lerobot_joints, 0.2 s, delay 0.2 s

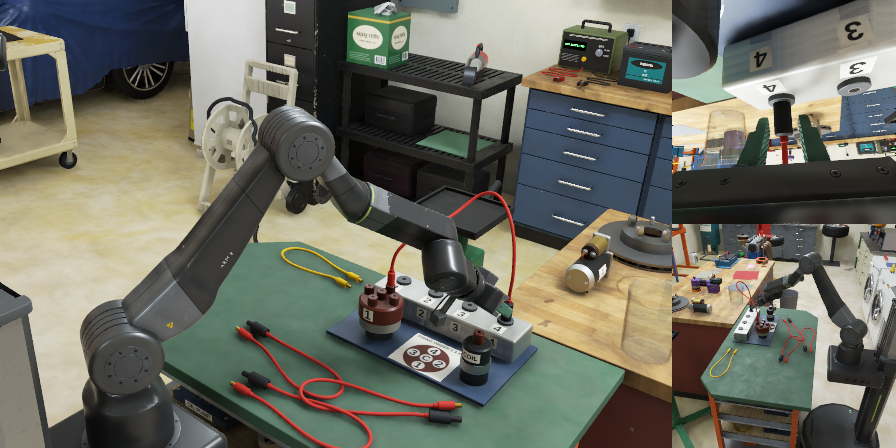R joints 27 51 68 37 14 -44, 713 -352 112, 74 -20 -65, 27 96 0, 31. Torso joints 521. Base. Camera -503 -879 904, 71 56 -43, 63 -78 2
{"j1.pos": 26.9, "j2.pos": 50.8, "j3.pos": 68.4, "j4.pos": 37.4, "j5.pos": 14.5, "j6.pos": -43.6, "grip.pos": 28, "t1.pos": 520.7, "forward.pos": 0.0, "left.pos": 0.0, "turn_left.pos": 0.0}

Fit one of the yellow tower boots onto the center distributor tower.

{"j1.pos": 22.2, "j2.pos": 39.7, "j3.pos": 81.2, "j4.pos": 20.8, "j5.pos": 17.5, "j6.pos": -38.4, "grip.pos": 28, "t1.pos": 520.7, "forward.pos": 0.0, "left.pos": 0.0, "turn_left.pos": 0.0}
